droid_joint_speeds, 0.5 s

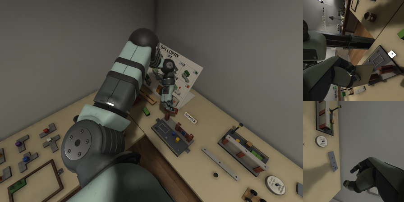R joints 158 21 -27 125 -13 15 -69, 476 -397 1111, 21 -42 -88, 90 43 1, 15, tips 13 20 105, 13 59 105, 5 36 63, -9 34 55. L joints 113 27 -17 75 -69 -67 -142, 427 293 1002, 17 -46 -87, 92 39 -2, 0, tips 13 -32 104, 19 -45 105, 5 -44 105, -8 -35 47. Torso joints 846. Base. Head 50 53. Camera 103 57 1571, 39 46 -80, 77 -64 0

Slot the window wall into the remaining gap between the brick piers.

[0.00, 0.00, 0.00, 0.00, 0.00, 0.01, 0.00, 0.82, 0.000, 0.000, 0.000, 0.000, 0.000, 0.000, 0.000, 0.000, 0.000, 0.000, 0.000, 0.000, -0.15, -0.21, 0.12, -0.18, -0.04, -0.30, -0.22, 1.00, 0.000, 0.000, 0.000, 0.000, 0.003, -0.003, 0.000, 0.000, 0.000, 0.000, -0.002, 0.000, 0.002, 0.000, 0.000, 0.000, 0.00, 0.00]
